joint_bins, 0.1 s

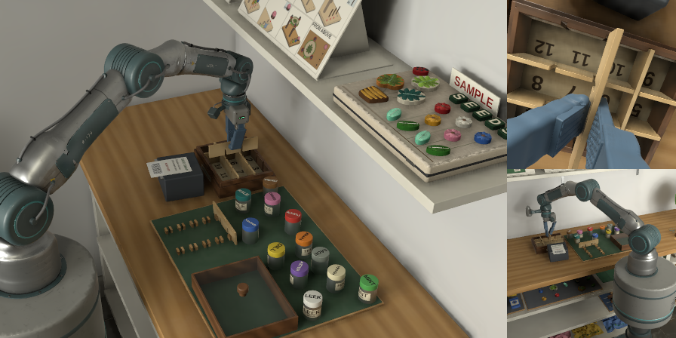R joints 10 58 57 1 66 29, 741 -127 91, -1 2 -100, 64 76 1, 4. Torso joints 180. Base. Camera -811 -1006 1201, 74 39 -56, 47 -88 1

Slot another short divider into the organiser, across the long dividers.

128 128 129 128 126 128 0 128 128 128 128
